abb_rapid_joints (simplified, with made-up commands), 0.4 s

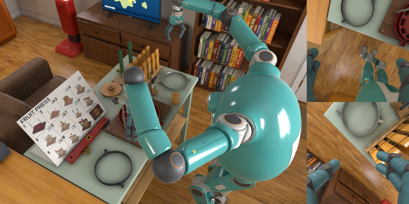R joints 105 65 -87 51 -74 94 135, 587 -406 280, 2 2 -100, 60 80 3, 62, tips 0 -40 145, 12 39 147, -12 39 147. L joints 100 98 -59 112 -64 107 -28, 358 359 367, 1 -1 -100, 34 -94 1, 126, tips 0 75 145, 12 -74 147, -12 -74 147. Torso joints 473. Base. Camera -24 868 1129, 36 -60 -71, -86 -52 0
T_ROB_R: MoveAbsJ [104.9,65.3,-86.6,51.4,-73.7,93.7,135.4], v10, fine, tool0;
T_ROB_R: g_MoveTo 61.7;
T_ROB_R: Set_thumb [0.0,-39.7,145.2];
T_ROB_R: Set_index [11.5,39.1,146.8];
T_ROB_R: Set_middle [-11.5,39.1,146.8];
T_ROB_L: MoveAbsJ [99.6,98.2,-59.0,111.5,-64.0,106.6,-27.8], v10, fine, tool0;
T_ROB_L: g_MoveTo 126.1;
T_ROB_L: Set_thumb [0.0,75.1,145.4];
T_ROB_L: Set_index [11.5,-74.0,146.6];
T_ROB_L: Set_middle [-11.5,-74.0,146.6];
Set_torso [472.9];
Set_base [0.0,0.0,0.0];

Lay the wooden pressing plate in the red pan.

T_ROB_R: MoveAbsJ [105.0,65.3,-86.7,51.4,-73.7,93.7,135.5], v300, fine, tool0;
T_ROB_R: Set_thumb [0.0,-40.0,145.2];
T_ROB_R: Set_index [11.5,38.7,146.1];
T_ROB_R: Set_middle [-11.5,38.7,146.1];
T_ROB_L: MoveAbsJ [99.5,98.2,-59.0,111.5,-64.0,106.6,-27.9], v100, fine, tool0;
Set_base [28.4,-25.8,8.8];
